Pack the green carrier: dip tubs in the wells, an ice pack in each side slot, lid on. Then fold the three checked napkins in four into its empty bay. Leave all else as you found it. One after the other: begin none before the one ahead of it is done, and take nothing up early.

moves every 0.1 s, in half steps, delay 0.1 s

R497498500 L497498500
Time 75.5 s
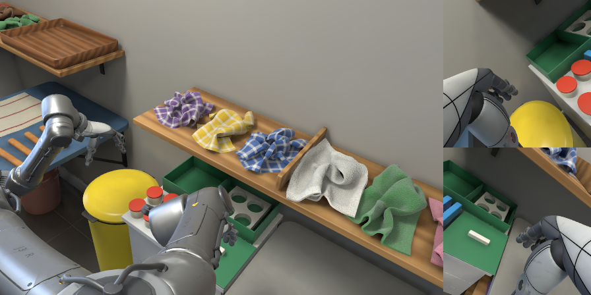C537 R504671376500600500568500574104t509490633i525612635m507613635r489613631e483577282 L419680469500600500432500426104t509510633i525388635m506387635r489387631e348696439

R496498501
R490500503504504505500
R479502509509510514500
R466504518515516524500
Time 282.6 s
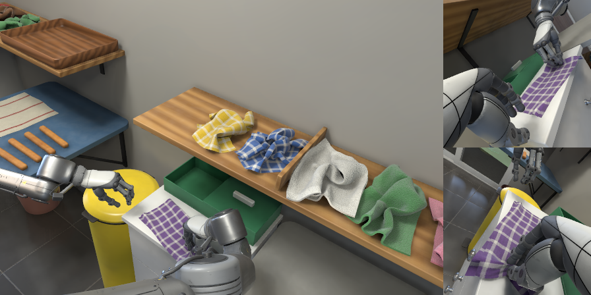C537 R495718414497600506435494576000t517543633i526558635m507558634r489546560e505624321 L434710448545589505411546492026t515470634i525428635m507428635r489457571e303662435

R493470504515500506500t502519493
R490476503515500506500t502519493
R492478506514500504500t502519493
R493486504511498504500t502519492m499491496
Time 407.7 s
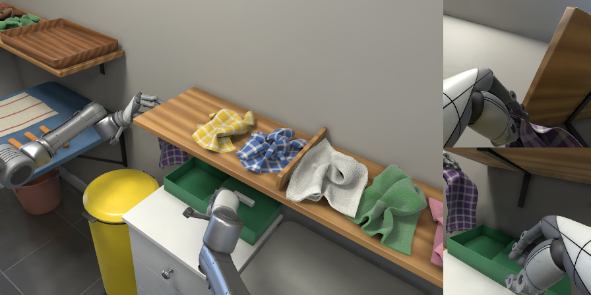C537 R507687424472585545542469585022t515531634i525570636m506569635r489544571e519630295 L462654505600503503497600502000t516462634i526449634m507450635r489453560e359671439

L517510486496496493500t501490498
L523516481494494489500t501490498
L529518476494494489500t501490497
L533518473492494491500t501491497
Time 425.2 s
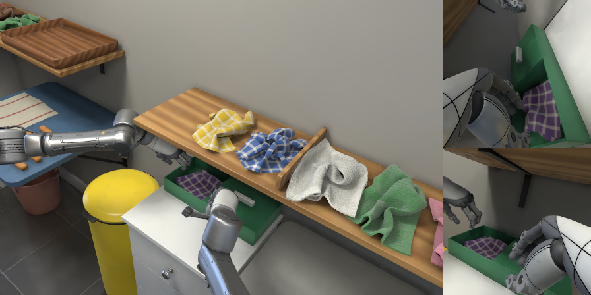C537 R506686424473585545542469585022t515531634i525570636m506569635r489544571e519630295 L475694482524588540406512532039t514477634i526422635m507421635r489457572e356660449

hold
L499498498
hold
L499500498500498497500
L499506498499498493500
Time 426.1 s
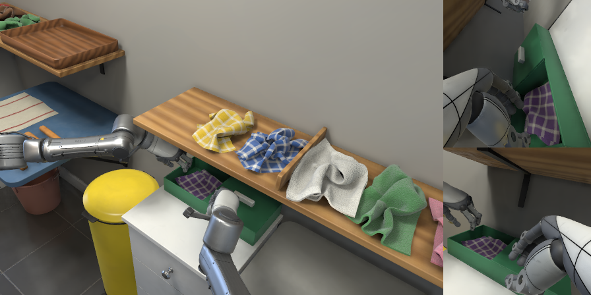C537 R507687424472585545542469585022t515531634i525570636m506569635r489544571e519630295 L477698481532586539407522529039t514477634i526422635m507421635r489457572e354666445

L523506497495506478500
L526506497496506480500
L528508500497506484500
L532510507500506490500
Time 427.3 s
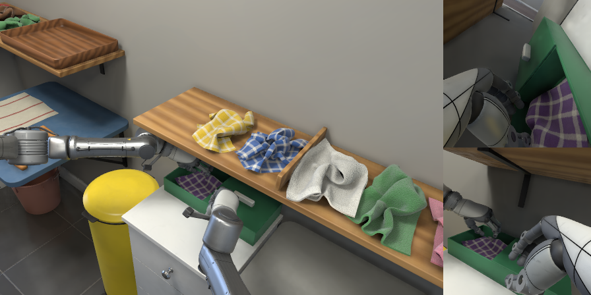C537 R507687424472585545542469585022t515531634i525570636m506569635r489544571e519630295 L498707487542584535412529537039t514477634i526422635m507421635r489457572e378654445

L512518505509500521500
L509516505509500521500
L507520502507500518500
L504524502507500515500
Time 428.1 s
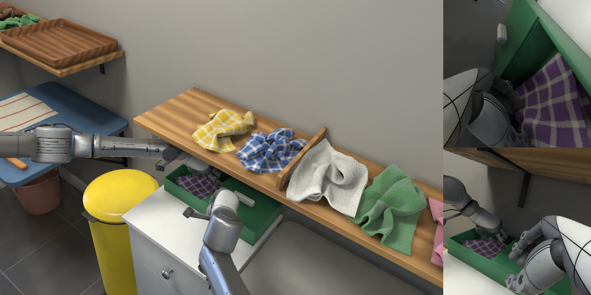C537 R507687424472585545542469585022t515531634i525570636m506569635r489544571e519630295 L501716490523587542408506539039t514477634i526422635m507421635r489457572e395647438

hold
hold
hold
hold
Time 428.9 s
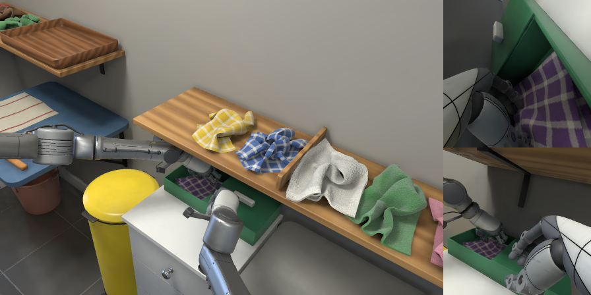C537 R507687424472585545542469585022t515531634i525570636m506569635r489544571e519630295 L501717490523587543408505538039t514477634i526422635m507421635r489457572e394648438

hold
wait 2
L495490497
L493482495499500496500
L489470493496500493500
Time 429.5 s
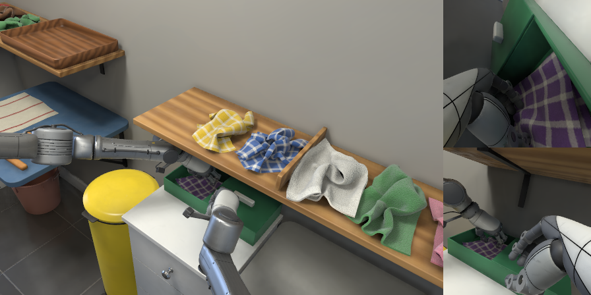C537 R507687424472585545542469585022t515531634i525570636m506569635r489544571e519630295 L501716490523587543408505538039t514477634i526422635m507421635r489457572e393648439

L485464491496500488500
L484464490495500484500
L481472487491498479500
L479474484491496476500
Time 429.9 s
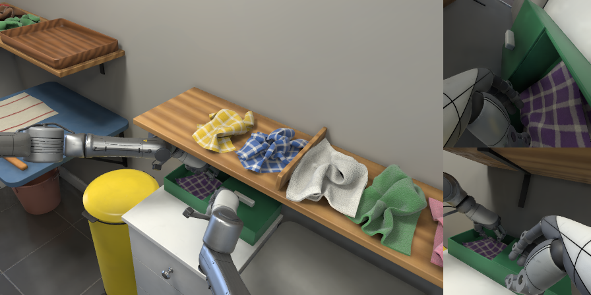C537 R507687424472585545542469585022t515531634i525570636m506569635r489544571e519630295 L499710488531586540409516537039t514477634i526422635m507421635r489457572e382653444

L476476481491496476500
L474476477490496475500
L470476476488494476500
L463478474489492478500
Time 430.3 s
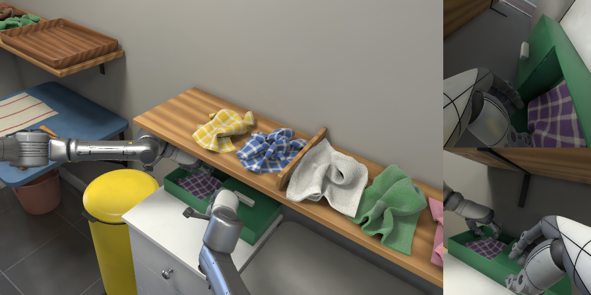C537 R507687424472585545542469585022t515531634i525570636m506569635r489544571e519630295 L494704484545582535412536531039t514477634i526422635m507421635r489457572e369661444

L459476469488490479500
L456476469488490479500
L456476469488490479500
L455478467489490480500
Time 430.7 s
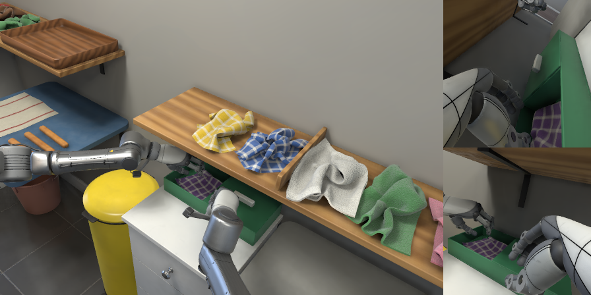C537 R507687424472585545542469585022t515531634i525570636m506569635r489544571e519630295 L487700479554578532416549523039t514477634i526422635m507421635r489457572e356673437

L455478467489490483500
L455480467490492490500
L455480470493494501500
L455480470494494505500
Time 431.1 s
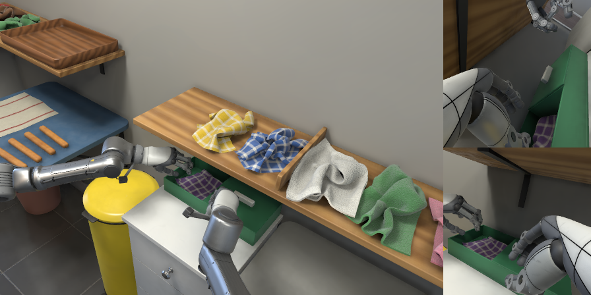C537 R506687424472585545542469585022t515531634i525570636m506569635r489544571e519630295 L478695472559575530419558513039t514477634i526422635m507421635r489457572e347682428

L456480469494494505500
L455480467495494507500
L455478470495496507500
L455478470494496505500
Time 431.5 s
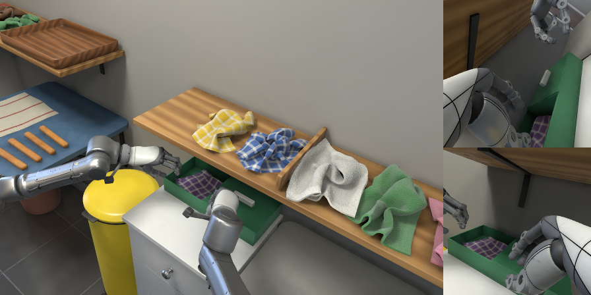C537 R506687424472585545542469585022t515531634i525570636m506569635r489544571e519630295 L468691465554579529416554508039t514477634i526422635m507421635r489457572e341687423

L456480469494494505500
L460482470495496507500
L465484477497496505500
L475490485497498503500
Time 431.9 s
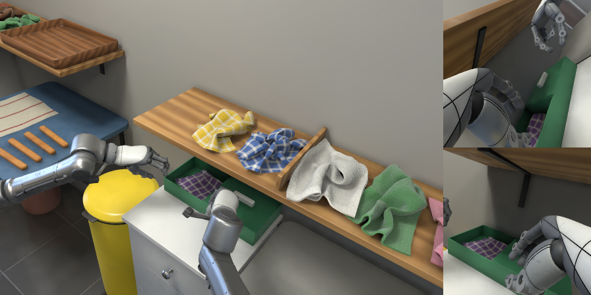C537 R506687424472585545542469585022t515531634i525570636m506569635r489544571e519630295 L459687459550582528414551503039t514477634i526422635m507421635r489457572e335689420

L484492490497498503500
L492496494
hold
hold
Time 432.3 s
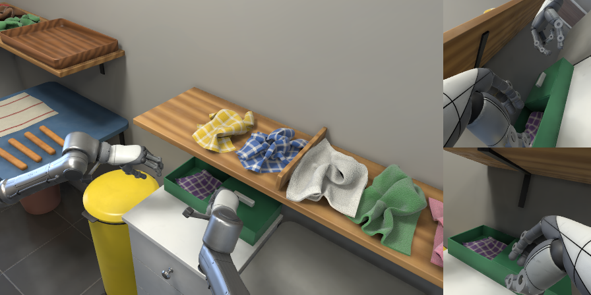C537 R507687424472585545542469585022t515531634i525570636m506569635r489544571e519630295 L457686457548583527413550501039t514477634i526422635m507421635r489457572e334689419

hold
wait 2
L501500502
hold
hold
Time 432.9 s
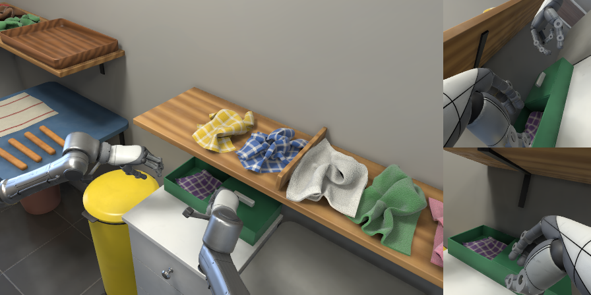C537 R506687424472585545542469585022t515531634i525570636m506569635r489544571e519630295 L457687458548583527413550501039t514477634i526422635m507421635r489457572e335689419

hold
R495496494t500498500i500502500m500502500 L496494495498500501500t500498500i500501500m500502500
R493492488499498498500t500497500i500503500m500503500 L492490491497502503500t501495500i500504500m500505500
R487484477497494497500 L486482480494502505500m500505500
R482478468496492495500 L482476471491502508500t501496500i500504500
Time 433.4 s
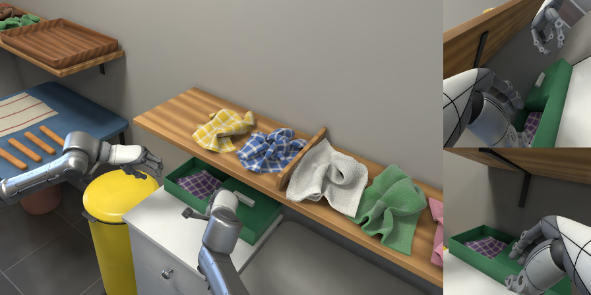C537 R506686422473586544541469586027t515529634i525572636m506572635r489544571e520628293 L456685456547584525413549501033t515474634i526424635m507425635r489457572e334688420

R478474461495490494500 L478468464489502509500i499501500m500502499r500500499
R477468457493488495500 L476464461488504510500t501491498i499504499m500505498r500500497
R475468453493488495500 L477462459485504510500t500501500i500499500m499500500r500500501e507488518
R475468453493488495500 L476462461483504511500t500495499i500502500m500502500r500499500e511488520
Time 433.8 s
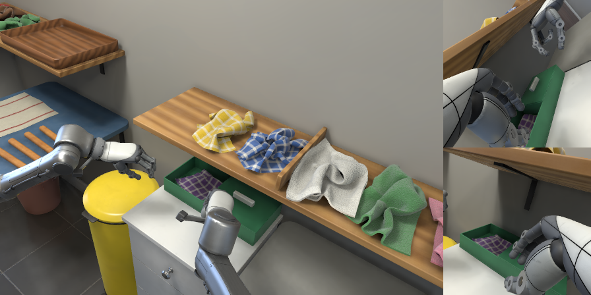C537 R501680414473588539533471590028t515528634i525573636m506572635r489544571e522617288 L452679449542589518410543499022t516468633i525428635m507430634r489457570e334687423

R475466456493488495500 L478460461485504513500t499504501i500499501m500498501r500500501
R477460459493488495500 L480456462486504511500
R481456464493488495500 L483452467486504511500
R483450467493488495500 L486450470486504511500
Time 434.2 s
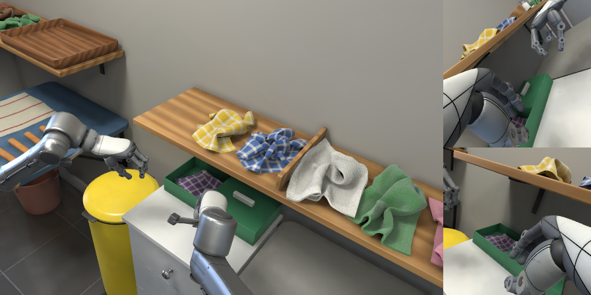C537 R497673405474591533525473593028t515528634i525573636m506572635r489544571e522604283 L447671440535594507406535497027t515471634i525427635m507428635r489457571e337683428

R487446472494488492500 L493444475490500510500
R492442478492490491500 L496442480496498511500
R496440485492492491500 L499440483499498508500
R497438490494492489500 L503438487499498508500
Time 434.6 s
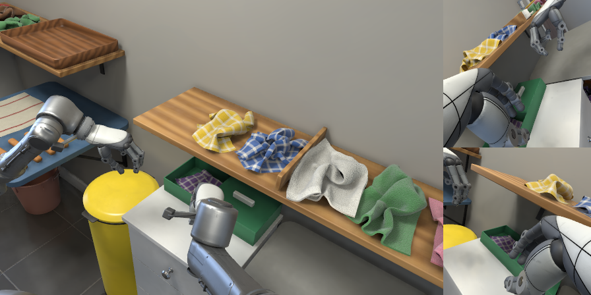C537 R495662399477593527516477596028t515528634i525573636m506572635r489544571e521587281 L446660435527596502404527495028t515471634i525427636m507428635r489457571e345676436

R498438494494490489500 L505438491499498508500
R501438494494492492500e475402520 L508438494499498506500
R502438496494492492500 L508440494499498506500
R502438496494492489500 L508438494499498506500
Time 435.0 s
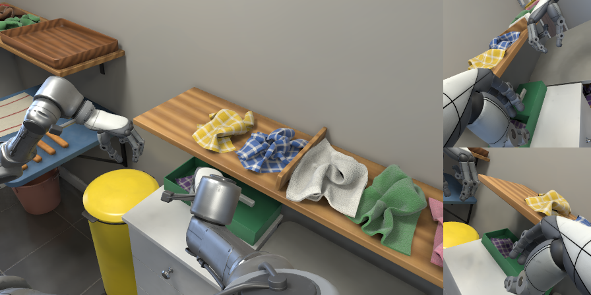C537 R496650397481596522509480597028t515528634i525573636m506572635r489544571e516567283 L447647433522597502403522493028t515471634i525427636m507428635r489457571e355667444

R500438497494492489500 L509438495499498508500
R500440497495492491500 L512442496499498508500e534430542
R501450502495494494500 L512454498e519438536
R503464503495496494500 L510468502500500503500e512456524
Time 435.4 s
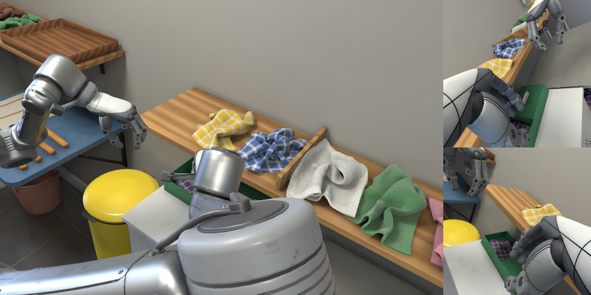C537 R497637397486597518502482598028t515528634i525573636m506572635r489544571e508550286 L450635432517599502402517492028t515471634i525427636m507428635r489457571e362654451

R503472503495496494500 L508476504500500503500e508464519
R505472506498496494500 L508476504500498503500e505460522
R505474506498496494500e471458524 L508476504500498503500e504460520
R507478505e465452533 L509480505500500503500
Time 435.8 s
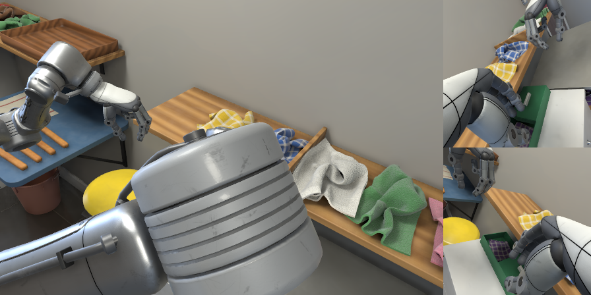C537 R499631398490598515499485599028t515528634i525573636m506572635r489544571e501540290 L452630433514599502401514491028t515471634i525427636m507428635r489457571e364646455

R503484503497498497500e470462530 L511482507
R504486507498498494500e501502507 L511484507
R505486506496496495500e525532487 L512486505500500500500
R507484502e527536486 L514486504
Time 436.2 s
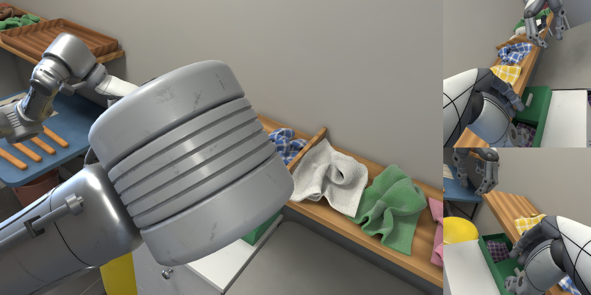C537 R500628399492599513496486599028t515528634i525573636m506572635r489544571e500539291 L455627435513599501401513491028t515471634i525427636m507428635r489457571e367642456

R512480508497496497500e523530497 L519482510500500503500
R522474521498496494500 L528478521500500503500
R531472532496494493500 L537476529500500503500
R536474538495494494500 L544478531500500503500
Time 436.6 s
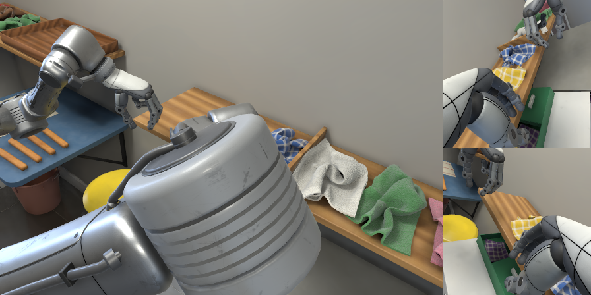C537 R504624402494599512493488599028t515528634i525573636m506572635r489544571e505544291 L460623438511599501401511491028t515471634i525427636m507428635r489457571e372637457

R536478538496496495500 L544480531500500503500
R533480535498496494500 L540482530500500503500
R527482530498496494500 L532484526501500502500
R522486524498496494500 L525486521
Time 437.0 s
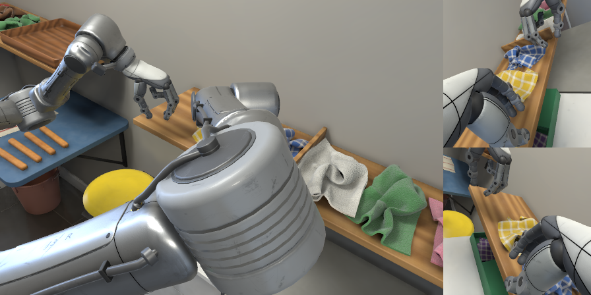C537 R513620410497600508489492599028t515528634i525573636m506572635r489544571e507549297 L469619445507600500401507491028t515471634i525427636m507428635r489457571e378630457

R517488517e503506529 L518488516500500500500
R509492511 L512492508
R502494506 L505494503
hold
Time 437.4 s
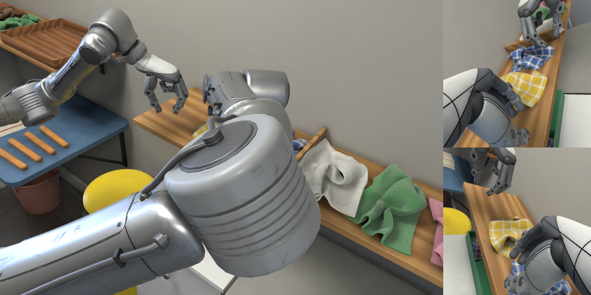C537 R516618414499600507487493599028t515528634i525573636m506572635r489544571e508549300 L473618448507600500401507491028t515471634i525427636m507428635r489457571e380627456

hold
R497498500
hold
Rt500501500i500499500
R497500503499504498500t501507499i500496499m500497499r500500499
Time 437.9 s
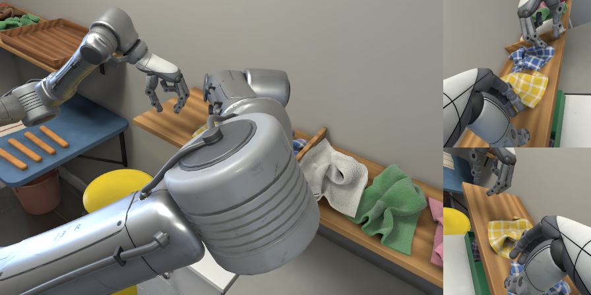C537 R516618414499600507487492599028t515528634i525573636m506572635r489544571e508549301 L474618448507600500401507491028t515471634i525427636m507428635r489457571e380627456

R496502508499512498500t500502500i500498500m500499500r500499500
R494504515500520500500t500503500i500498500m500499500r500499500
R494508518498524501500t501509498i499495499m500495499r500500498
R494508521497526500500t500501500i500499500m500499500r500501500
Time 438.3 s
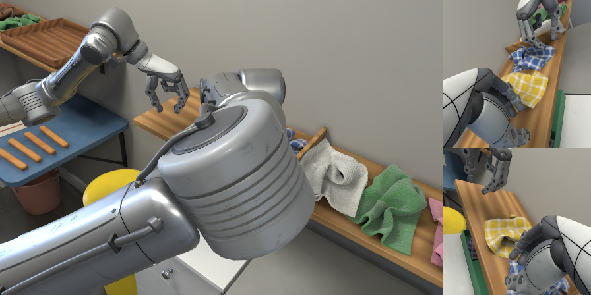C537 R516619416499600507498493600021t516533634i525569635m506571635r489543571e504544304 L474618448507600500401507491028t515471634i525427636m507428635r489457571e380627456

R494508521499528498500t499497500i500501500e470472542
R494508521499528498500e478482536
R494508518500526500500e487492534
R494508518500526500500e493500532
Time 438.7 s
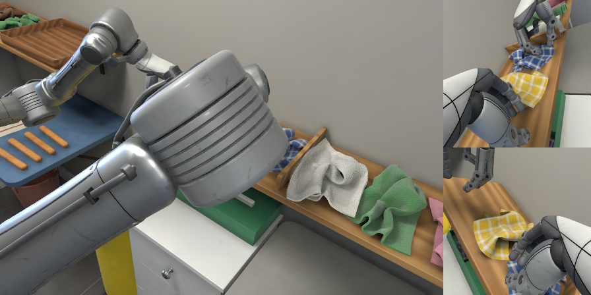C537 R516621421501600505517495598021t516532634i525569635m506570635r489544571e499539311 L473618448507600500401507491028t515471634i525427636m507428635r489457571e380627456

R495510519500526500500e500510531
R496510521500528500500e507520531
R496510521500528500500e510524528
R495508519500528500500e508522529
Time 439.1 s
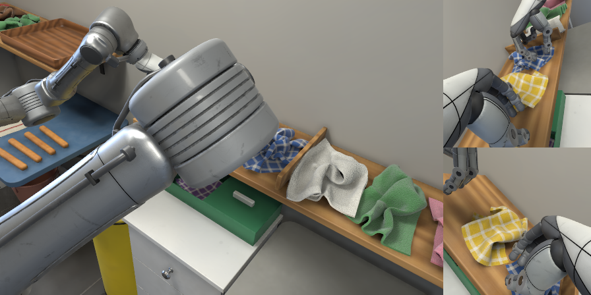C537 R515623425501600504536496593022t515532634i525569635m506570635r489544571e500542316 L473618448507600500401507491028t515471634i525427636m507428635r489457571e380627456

R494508518498526501500e501514536
R495508519498526501500
R494508518499526498500
R494508515499526498500
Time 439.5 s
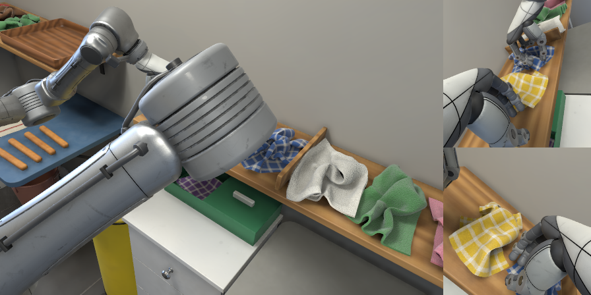C537 R515625429501600503554497584022t515532634i525569635m506570635r489544571e499543323 L473618448507600500401507491028t515471634i525427636m507428635r489457571e380627456

R496512514500522500500
R495522512
R495530509
R495532507
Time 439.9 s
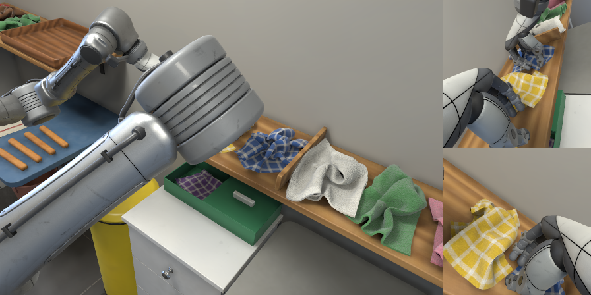C537 R514629433502600502564497577022t515532634i525569635m506570635r489544571e498545328 L473618448507600500401507491028t515471634i525427636m507428635r489457571e380627456

R495528504
R495520504e498514520
R495514504
R496508501
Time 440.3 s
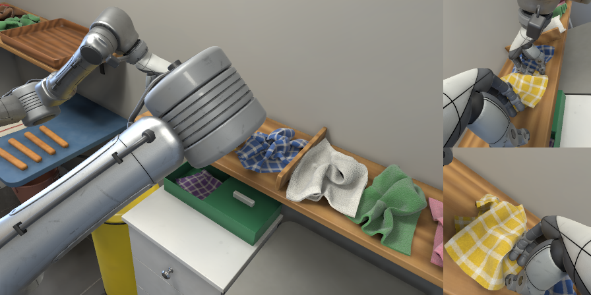C537 R514635434502600502564497577022t515532634i525569635m506570635r489544571e498548331 L474618448507600500401507491028t515471634i525427636m507428635r489457571e380627456

R497504500
Rt500500501
Rt500499501
Rt500504500i500498500m500498500r500500499
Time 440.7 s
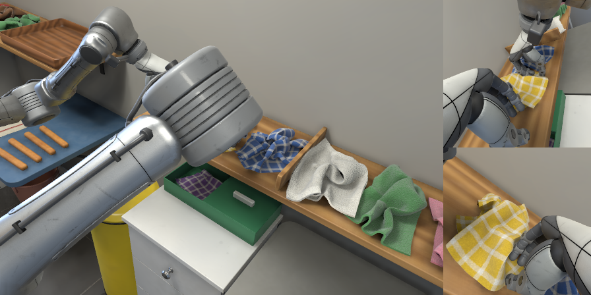C537 R513635434502600502563497577021t516532634i525569635m506570635r489544571e498548331 L473617448507600500401507491028t515471634i525427636m507428635r489457571e380627456

Rt501508498i500496499m500495499r500500497
Rt501512497i499494499m500494498
Rt501517494i499491497m500491496r500500497
Rt501515495i499492498m500493497r500500497
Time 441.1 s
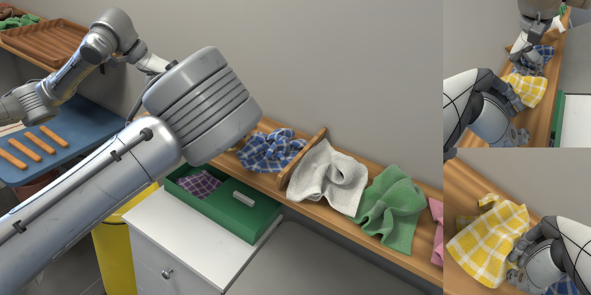C537 R513636435502600502563497577002t518544631i524562634m507563633r489544568e498548331 L473618448507600500401507491028t515471634i525427636m507428635r489457571e380627456

Rt500510496m500495498r500500497
Rt499506498i500496499m500497500r500500497
Rt498488505i501504502m500505504r500499505
Rt498492504i501503501m500505503
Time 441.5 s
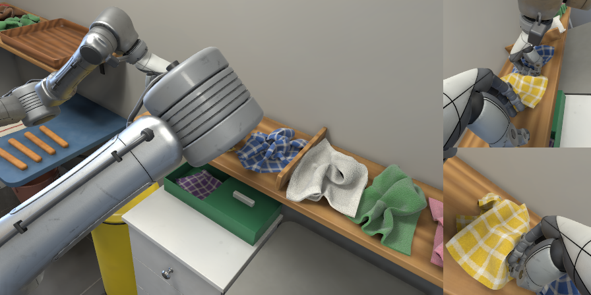C537 R513636435502600502563497577000t518544632i525561634m507561634r489543568e498548331 L473618448507600500401507491028t515471634i525427636m507428635r489457571e380627456

Rt498490504i501503502m500505503
Rt499493502i501502501
Rt499493502i500501501
Rt499493501
Rt499493502
R499498498t499493502
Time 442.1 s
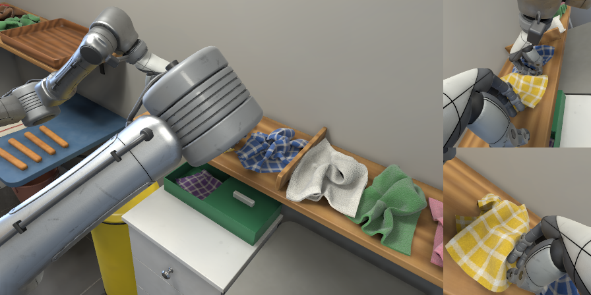C537 R513636435502600502564497577008t517539634i525563635m507564635r489543571e498548331 L473618448507600500401507491028t515471634i525427636m507428635r489457571e380627456

Rt499493502
hold
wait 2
R497502497502500499500 L502500499500502497500
R496502495505500496500t500498500 L504500502498506494500
